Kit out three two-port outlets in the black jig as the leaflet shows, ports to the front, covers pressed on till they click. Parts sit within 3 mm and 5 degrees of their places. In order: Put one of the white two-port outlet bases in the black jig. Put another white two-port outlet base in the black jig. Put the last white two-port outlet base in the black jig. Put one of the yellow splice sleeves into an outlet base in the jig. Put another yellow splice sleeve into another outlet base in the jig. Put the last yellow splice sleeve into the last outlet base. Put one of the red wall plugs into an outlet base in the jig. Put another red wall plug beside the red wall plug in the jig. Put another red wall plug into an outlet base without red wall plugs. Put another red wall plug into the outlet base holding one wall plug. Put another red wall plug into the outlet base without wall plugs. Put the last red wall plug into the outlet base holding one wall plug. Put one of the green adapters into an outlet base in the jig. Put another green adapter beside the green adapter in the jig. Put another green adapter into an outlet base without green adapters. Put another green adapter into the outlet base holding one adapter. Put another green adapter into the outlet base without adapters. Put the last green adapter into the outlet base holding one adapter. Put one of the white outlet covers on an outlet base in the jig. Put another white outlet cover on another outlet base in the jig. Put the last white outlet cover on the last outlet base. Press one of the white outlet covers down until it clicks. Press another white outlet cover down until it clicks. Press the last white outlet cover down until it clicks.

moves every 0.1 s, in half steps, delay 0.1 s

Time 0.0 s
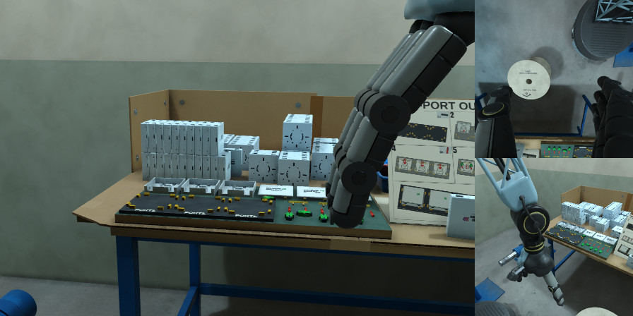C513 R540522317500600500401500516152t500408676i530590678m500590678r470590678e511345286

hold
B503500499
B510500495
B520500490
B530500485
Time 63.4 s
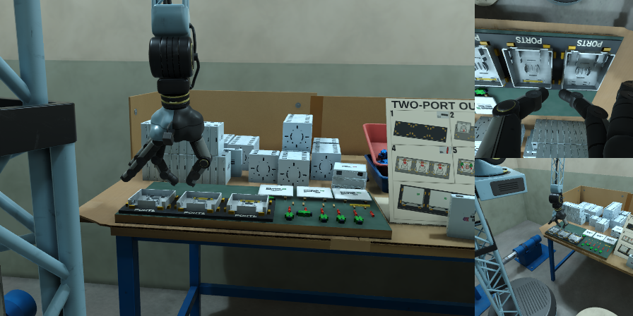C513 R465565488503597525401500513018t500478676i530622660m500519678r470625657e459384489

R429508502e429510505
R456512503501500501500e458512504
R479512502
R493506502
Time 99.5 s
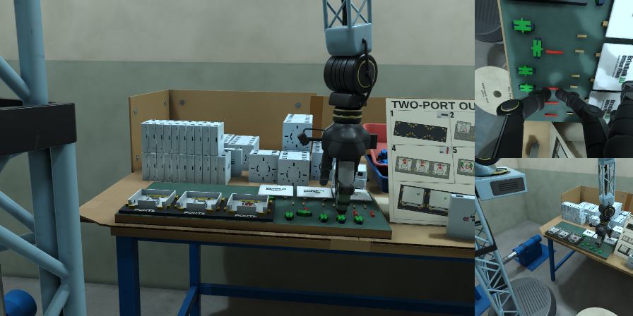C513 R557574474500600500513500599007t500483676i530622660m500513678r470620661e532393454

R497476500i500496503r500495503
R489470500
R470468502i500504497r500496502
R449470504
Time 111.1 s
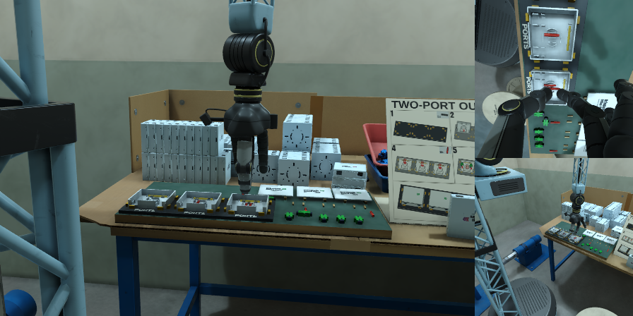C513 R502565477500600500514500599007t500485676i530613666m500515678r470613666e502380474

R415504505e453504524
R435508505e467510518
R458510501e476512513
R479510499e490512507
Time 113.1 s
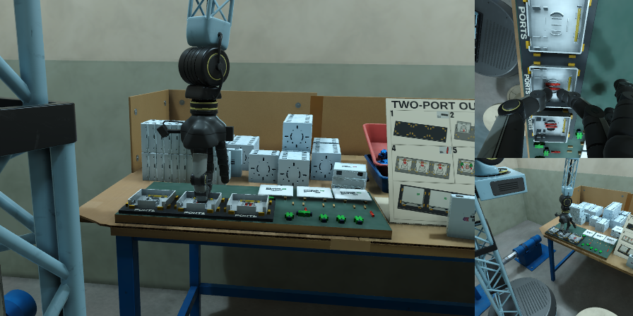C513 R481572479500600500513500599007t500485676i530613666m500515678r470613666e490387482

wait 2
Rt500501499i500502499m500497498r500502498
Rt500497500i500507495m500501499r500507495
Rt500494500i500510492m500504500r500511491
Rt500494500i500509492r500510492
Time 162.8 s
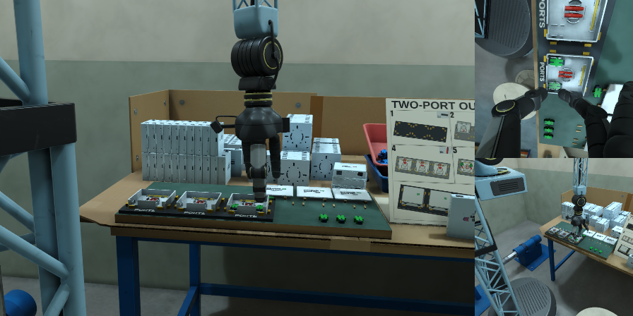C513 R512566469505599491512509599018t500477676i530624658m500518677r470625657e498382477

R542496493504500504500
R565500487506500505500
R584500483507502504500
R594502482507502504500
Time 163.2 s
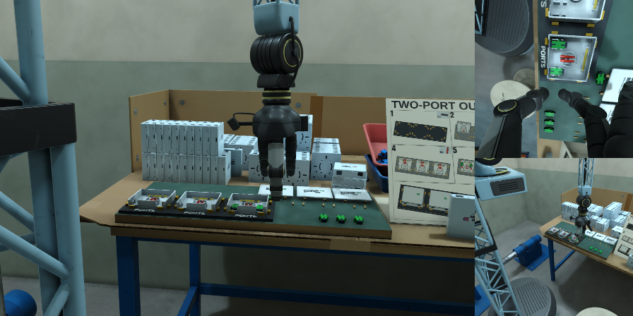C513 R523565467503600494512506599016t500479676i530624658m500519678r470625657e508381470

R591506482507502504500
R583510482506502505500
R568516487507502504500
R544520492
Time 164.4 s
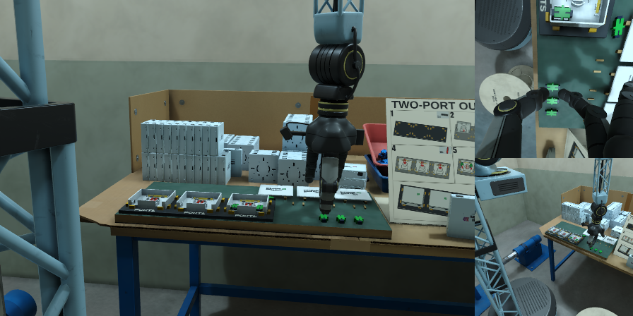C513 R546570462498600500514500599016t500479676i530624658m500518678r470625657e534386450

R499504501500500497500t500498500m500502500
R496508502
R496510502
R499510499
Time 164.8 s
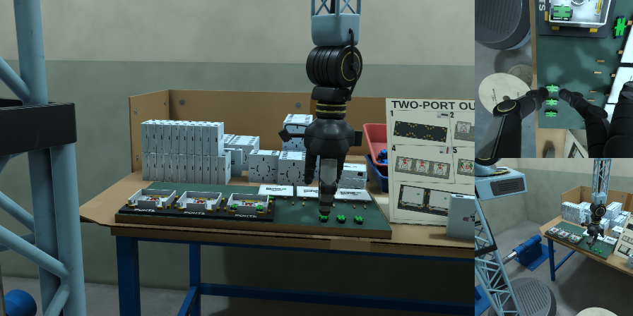C513 R545571463499600500514500599019t500478676i530624658m500520678r470625657e533387451

R500512497
R500512500
R500510500
R500506500
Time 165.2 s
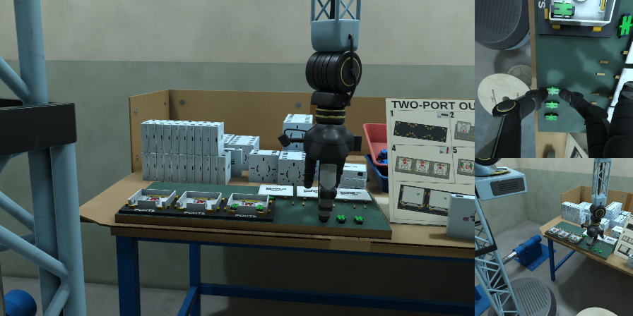C513 R545573462499600500514500599020t500477676i530624658m500520678r470625657e534389452

hold
hold
Rt500502500i500501499m500498500
Rt500506500m500494500
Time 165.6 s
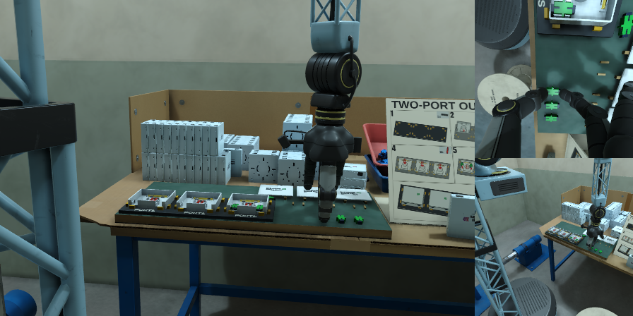C513 R545574462499600500514500599020t500477676i530624658m500520678r470625657e534390452

hold
Rt500506500m500494500
Rt500506499m500494499
Rt500506499m500499499
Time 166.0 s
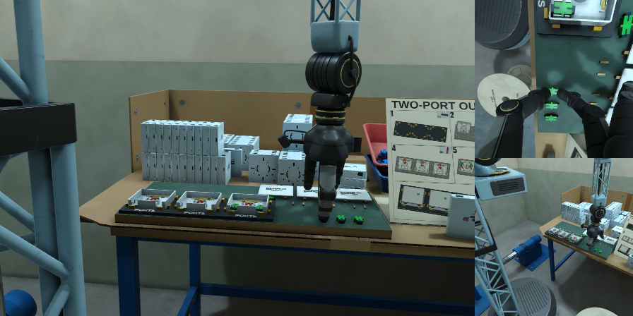C513 R545574462499600500514500599010t500482676i530623659m500516679r470625657e534390452

Rt500503499m500496498
Rt500504498i500499500m500493497r500497503
Ri500497502r500495505
R500498500i500497502r500494505
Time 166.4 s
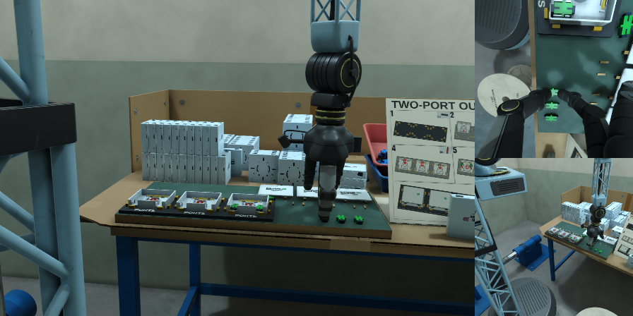C513 R545574462499600500514500599010t500483676i530621661m500517679r470624658e534390452

R500492500t500503499i500499500
R500482500
R497472500
R484468502499500501500
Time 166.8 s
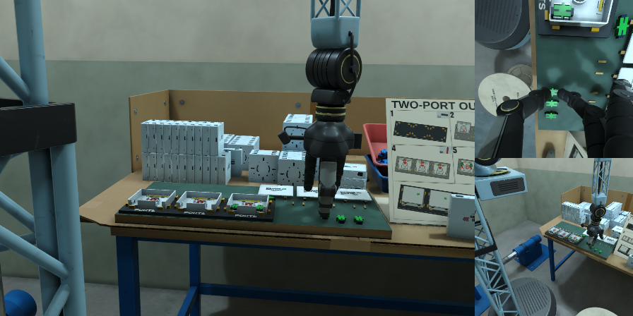C513 R545571462499600500514500599010t500483676i530613667m500516679r470615665e533388452

R468468505497500506500i500505496m500493498r500503498
R445474512496500507500
R425482515495500509500
R411490518496500510500
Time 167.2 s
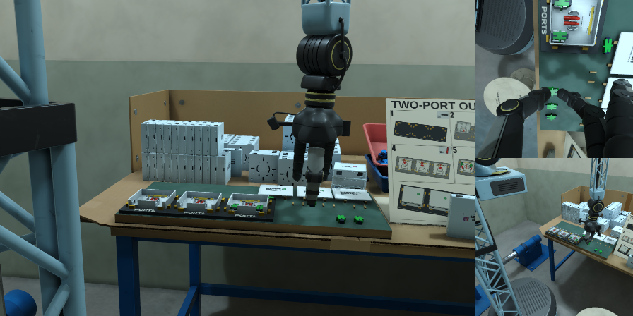C513 R536565464496600498514502599010t500482676i530613667m500516679r470617664e530381453

R404496517495502511500
R403500516495502511500
R401502517496500510500
R400500519496500510500
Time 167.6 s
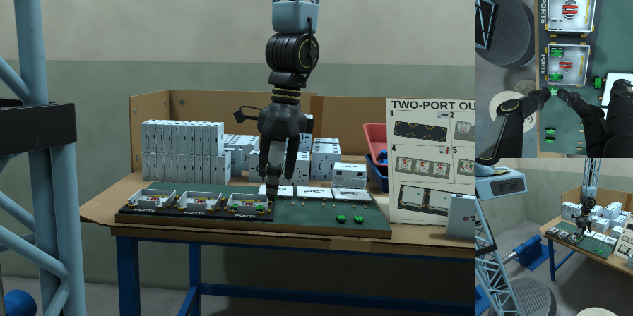C513 R516564468488599495514507599010t500482676i530613666m500516679r470617663e522380460

R401500517495500511500
R401500517495500511500
R401500517496500513500
R406500518498502511500
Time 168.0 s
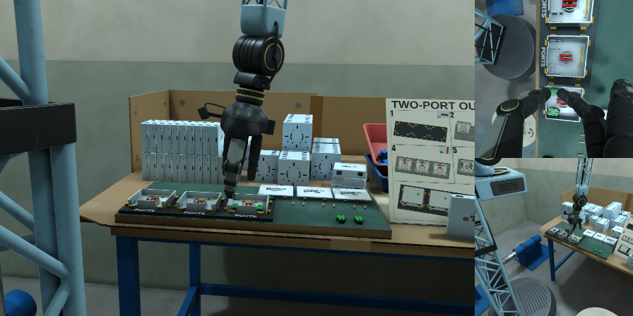C513 R494564472481598491514511598010t500482676i530613666m500516679r470617663e514381467

R410500517496502510500
R427504513496500510500
R444508510496500510500e482518516
R469512504e495520509
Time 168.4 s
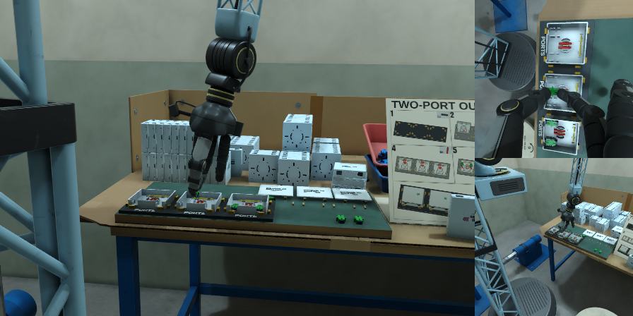C513 R476565475474596489513515598010t500482676i530613666m500516679r470617663e507383472

R486510503e504514501
R496506502e507508498
R500502500501500501500e504502498
hold
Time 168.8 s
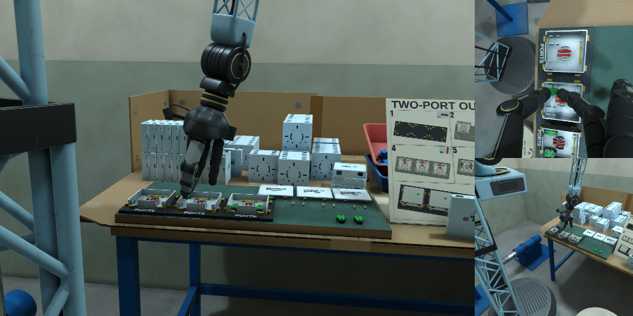C513 R473567476472595488513516598010t500482676i530613666m500516679r470617663e506386473

hold
hold
R499504499
R497508497
R497510497
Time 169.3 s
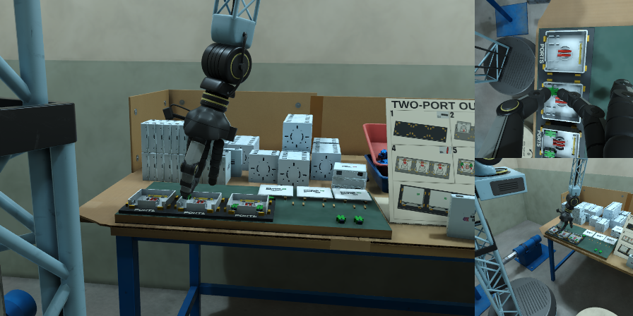C513 R473567476472595489513516598010t500482676i530613666m500516679r470617663e507387473

R497506497
R500504497
R501502499
R503502503
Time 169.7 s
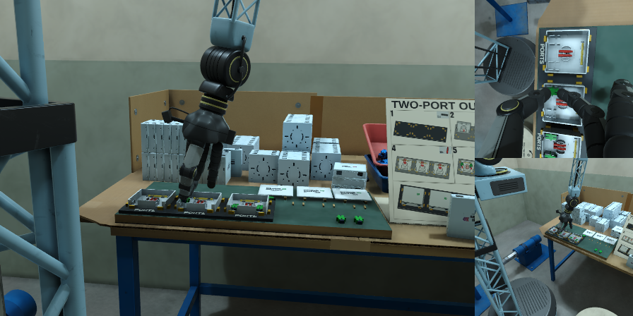C513 R473569475472595489513516598010t500482676i530613666m500516679r470617663e507388473

hold
R501502501
R500502497500498497500
R498502496498498496500
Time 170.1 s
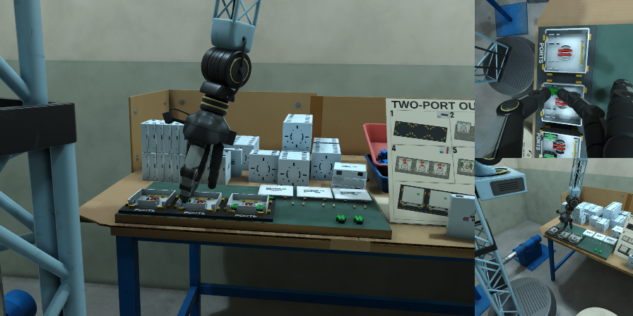C513 R473569475472595489513516598010t500482676i530613666m500516679r470617663e507389473

R497500500498500493500
R497502500498500490500
R494502500500498489500
R493504502498496487500
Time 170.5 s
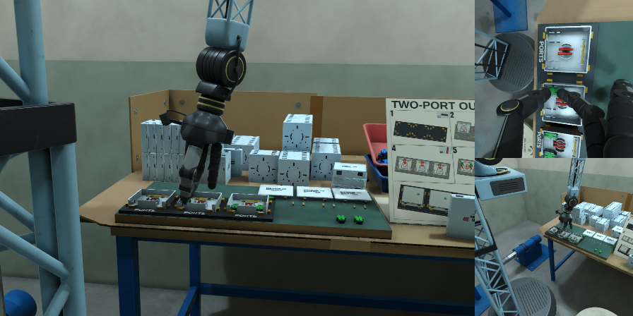C513 R473569475476596488513516598010t500482676i530613666m500516679r470617663e501388477

R494504500497496483500
R492502500497498480500
R492502500498498479500
R492502500497496480500
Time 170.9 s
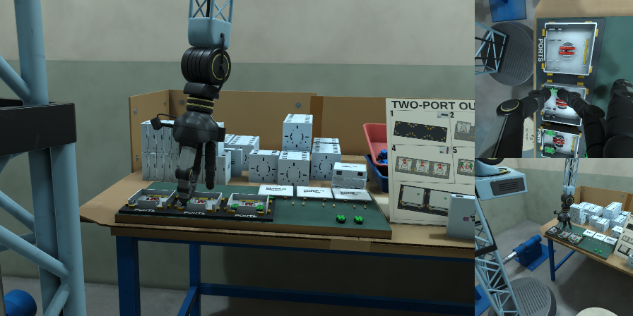C513 R472570475488598486513516598010t500482676i530613666m500516679r470617663e485386483

R496502499498496487500
hold
R501500499
hold
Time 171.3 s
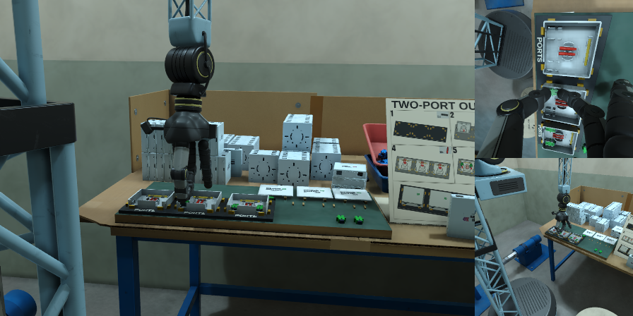C513 R471570476497599485513516598010t500483676i530613666m500516679r470617663e470386488

Ri500505496
Rt500501499m500496498r500502498
Rt500498500i500505496m500500499r500506495
Rt500497500i500505496m500502499r500507494
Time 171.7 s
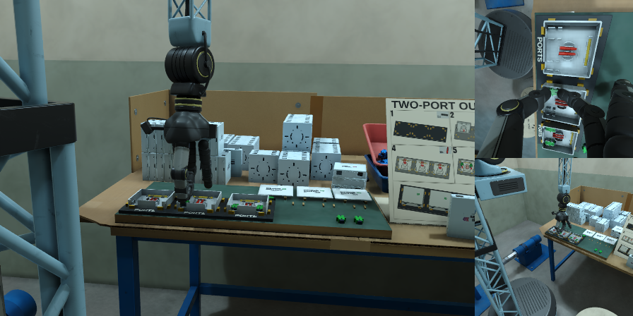C513 R471570475497599484513516598010t500483676i530615666m500516679r470617663e470386488

Rt500496500i500505496r500506495
Rt500496500i500505496m500502500
Rt500496500i500505496
Rt500496500i500505496
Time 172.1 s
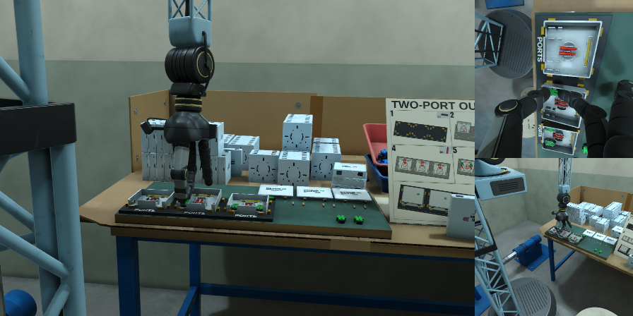C513 R471570475497599484513516598014t500481676i530619662m500518678r470624658e470386488

Ri500505495
R500494500
R501488499t500497501
R501480499
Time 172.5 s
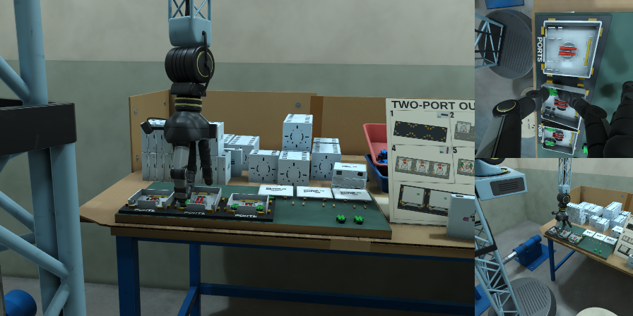C513 R471570476497599484513516598016t500479675i530623658m500518678r470624657e470386488

R503478500t500501501
R510482498
R523488497501500499500t500502500
R548494493503500500500
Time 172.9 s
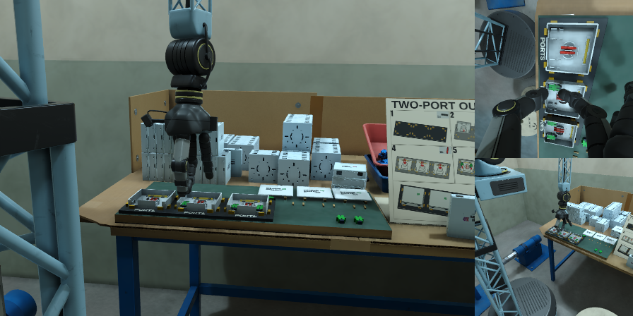C513 R472566475497599485512516598017t500478676i530625656m500518678r470625657e470382487

R572498488506502500500
R592500485506502500500
R599500483504500498500
R601500483504500498500
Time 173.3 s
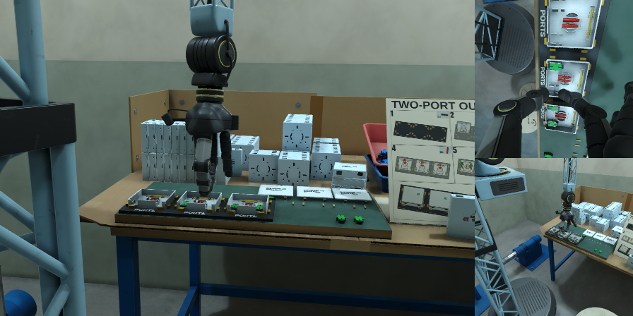C513 R486565473498599488513512598016t500479676i530625656m500518678r470625657e484381482

R604500483506500500500
R607500483506500500500
R606500481507500498500
R601500483
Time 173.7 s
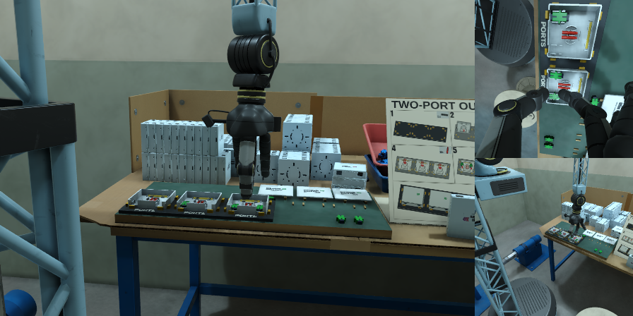C513 R508565469498600491513509599016t500479676i530625656m500518678r470625657e504380473

R603500484504500498500
R604500483506500497500
R604500483507500498500
R601500483506500500500
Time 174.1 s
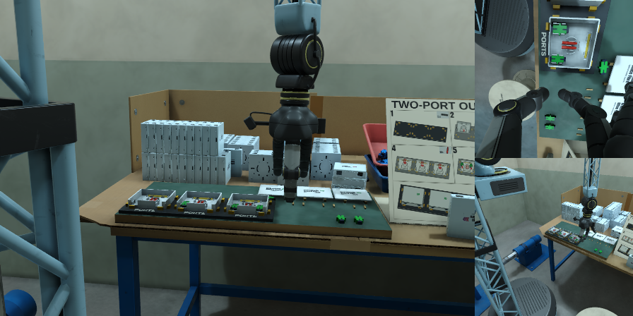C513 R530565465499600495513505599016t500479676i530625656m500518678r470625657e520381462

R593504483504502498500
R575512488506500497500
R554518493
R530516495503500500500
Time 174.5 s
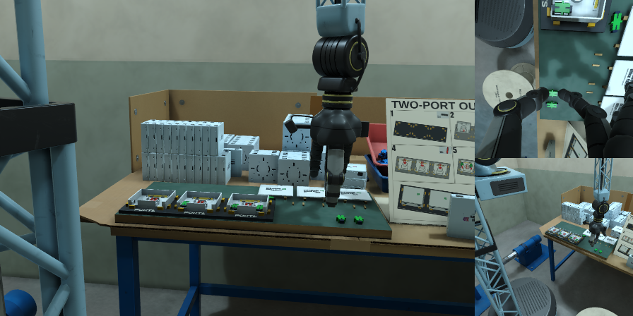C513 R550566462500600499513501599016t500479676i530625656m500518678r470625657e534383450

R511512497
hold
hold
hold
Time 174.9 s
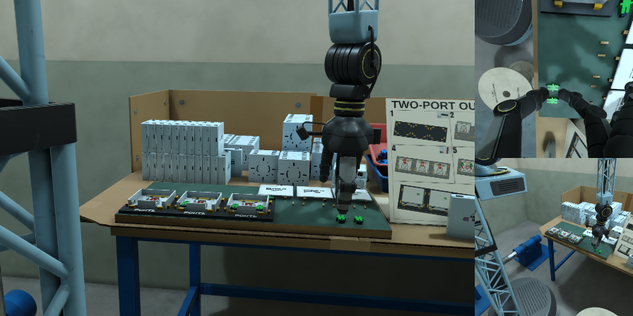C513 R554569461499600500513500599016t500479676i530625656m500518678r470625657e537386447

hold
R500500500t500498500m500502500
R501506501
R501510501
R500512500
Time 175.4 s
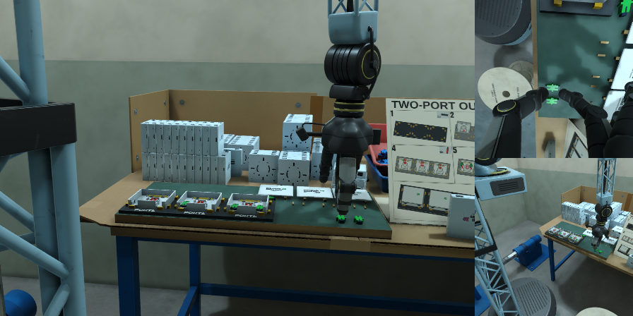C513 R554570461500600500513500599019t500478676i530625656m500520678r470625657e537387447

R499512499
R499512499
R500510500
R500510500
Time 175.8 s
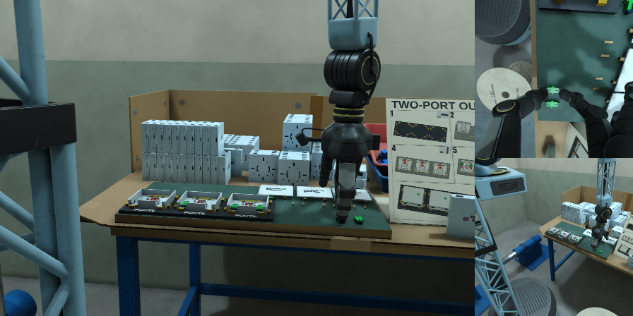C513 R554573461499600500513500599020t500477676i530625656m500520678r470625657e538389447

R499508501
hold
R500500500
hold
Rt500501500m500499500
Rt500505500m500495500
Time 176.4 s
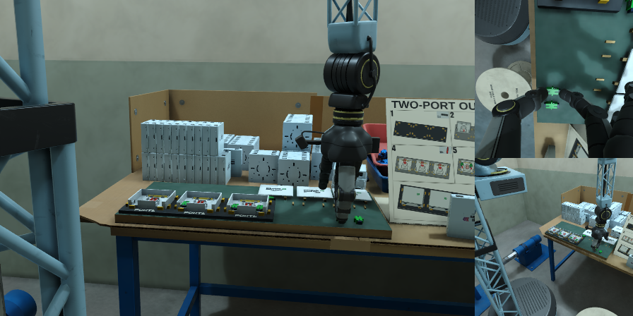C513 R554574461500600500513500599020t500477676i530625656m500520678r470625657e538391448

Rt500506500m500494500
Rm500494500
Rt500506500m500494500
Rt500506500m500499500
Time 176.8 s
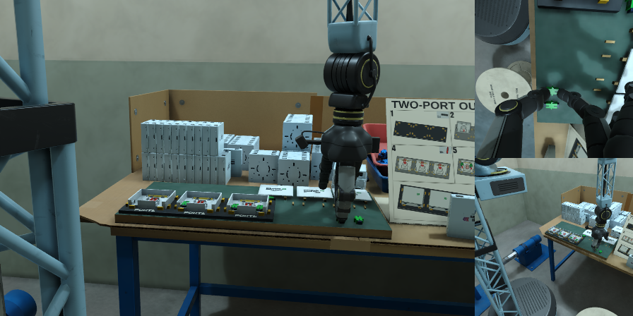C513 R554574461500600500513500599011t500481676i530625656m500516679r470625657e538391448

Rt500503499i500498502m500495498r500499501
Ri500495504m500494497r500497503
Rt500502498i500494505r500495504
R500498500i500494505r500495504
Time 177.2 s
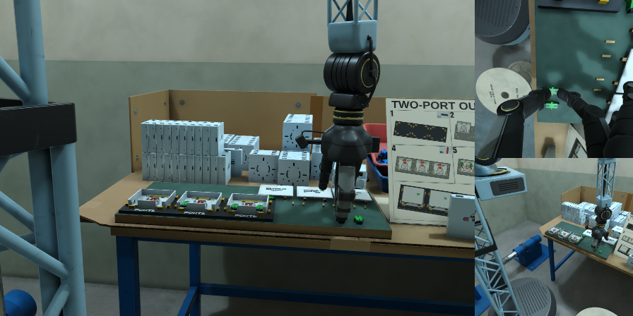C513 R554574461500600500513500599010t500482677i530622659m500516679r470623659e538391448

R500494500i500495504r500496503
R500484500i500495504r500495504
R500474500i500494504r500494504
R496468502
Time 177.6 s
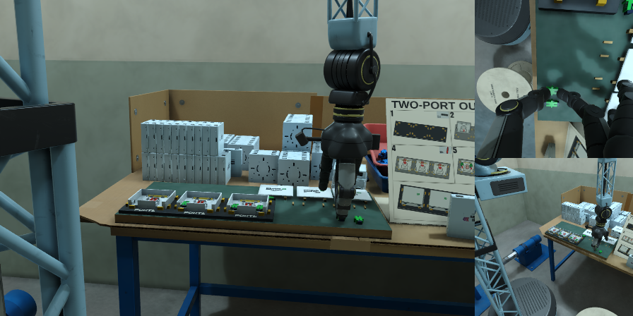C513 R554571461500600500513500599010t500482676i530616664m500515679r470617663e537389447

R486466503499500501500
R466472507499500504500
R447478510496500507500r500499501
R427488511495502511500
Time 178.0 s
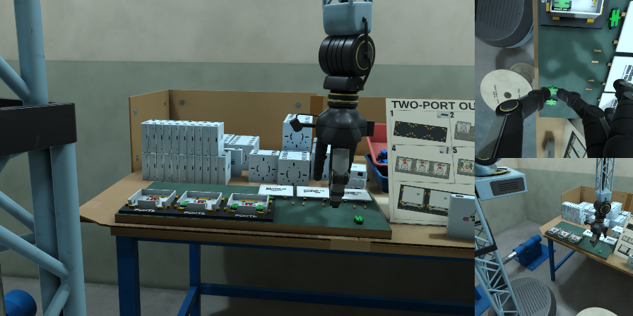C513 R549565462498600499513501599010t500482676i530612666m500515679r470613666e535382448

R411494515495502511500e466492534
R404500517495500511500
R403500518495500511500
R401500517495502511500
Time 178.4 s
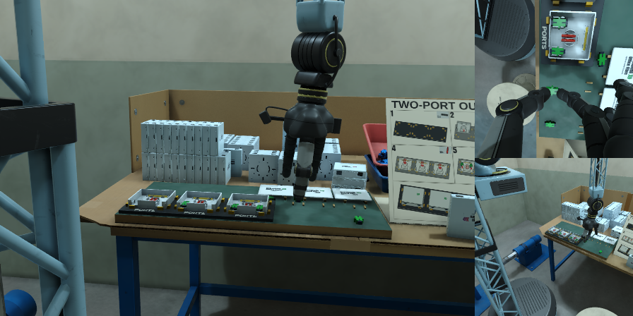C513 R530564466490599495513506599010t500482676i530612666m500515679r470612667e528380454

R401500517495502511500
R401500517495500511500
R403500518495500511500
R404500517496500513500
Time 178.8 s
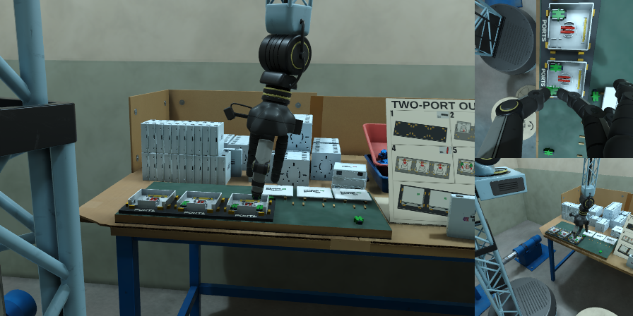C513 R508564470482598492514511598010t500482676i530612666m500515679r470612667e521381461

R406500516496500513500
R423504512496502510500
R442510512497502509500
R466514507497500506500
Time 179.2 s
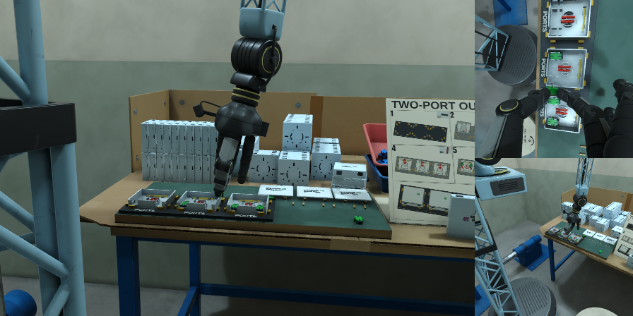C513 R490564473475596489513515598010t500482676i530612666m500515679r470612667e514383467

R484512502499500504500
R493506502
hold
R500500500
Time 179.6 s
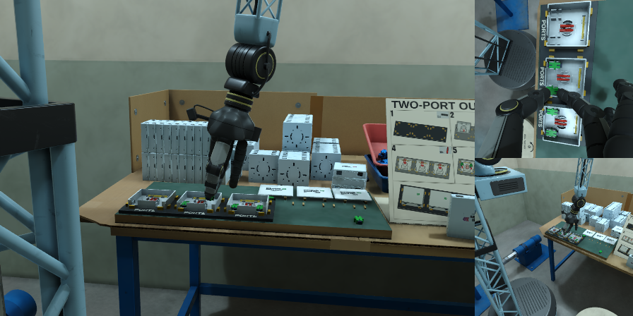C513 R486567474472595488513516598010t500482676i530612666m500515679r470612667e514386468

hold
hold
R500504500
R500508500
R500510500
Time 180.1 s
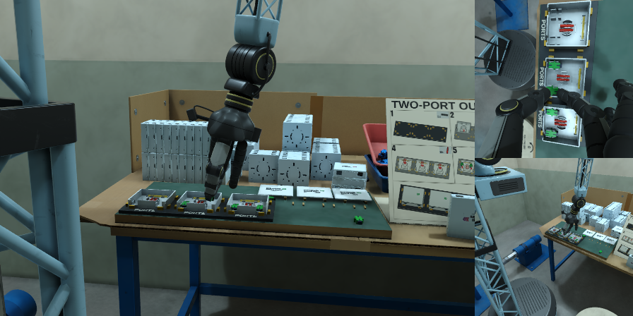C513 R486567474472595488513516598010t500482676i530612666m500515679r470612667e514386468

R501508499
R501506499
R503504500
hold
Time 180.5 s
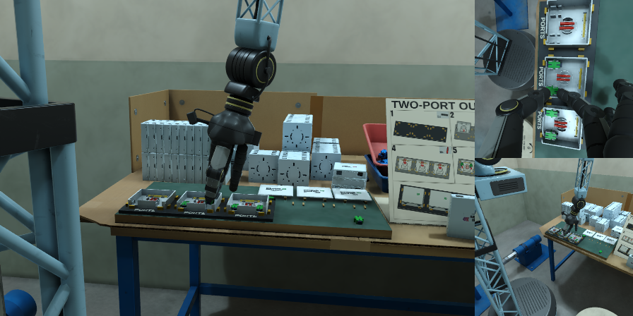C513 R487569473472595488513516598010t500482676i530612666m500515679r470612667e514388468

R503502503
hold
R500502500
R498502496500500497500
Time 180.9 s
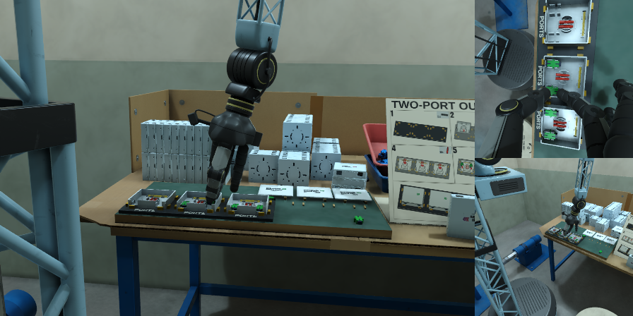C513 R487569474472595488513516598010t500481676i530612666m500515678r470612667e515389468

R497500497498500493500
R497500500498498490500
R496502502500498489500
R496504502498498487500
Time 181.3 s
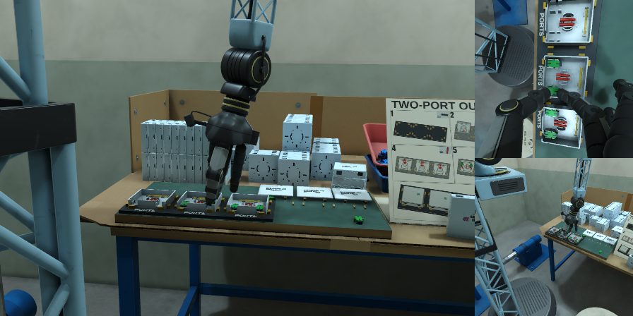C513 R487570474477597487513516598010t500482676i530612666m500515679r470612667e510388471

R493502499497498486500
R492502500497498483500
R492502500498496479500
R492504500497496477500
